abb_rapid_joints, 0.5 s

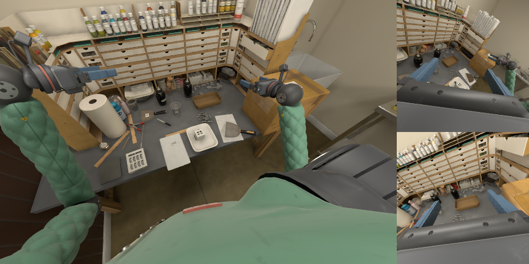R joints -8 26 32 139 -137 62 4, 599 -502 412, 97 5 -25, 3 -100 -9, 110. L joints 30 16 -2 138 -113 87 8, 623 109 568, 49 -83 -26, -81 -54 22, 110. Torso joints 840. Camera 128 -29 791, 56 -22 -80, -36 -93 0
T_ROB_R: MoveAbsJ [-7.7,26.0,31.7,139.0,-137.3,62.2,4.1], vmax, fine, tool0;
T_ROB_R: g_MoveTo 110.0;
T_ROB_L: MoveAbsJ [30.1,15.8,-1.8,137.7,-113.0,86.8,8.1], vmax, fine, tool0;
T_ROB_L: g_MoveTo 110.0;
Set_torso [840.4];

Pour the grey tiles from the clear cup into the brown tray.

T_ROB_R: MoveAbsJ [-8.3,25.6,31.5,138.8,-137.4,61.5,3.6], vmax, fine, tool0;
T_ROB_L: MoveAbsJ [30.2,15.9,-1.9,137.7,-113.0,86.8,8.3], vmax, fine, tool0;
Set_torso [847.8];
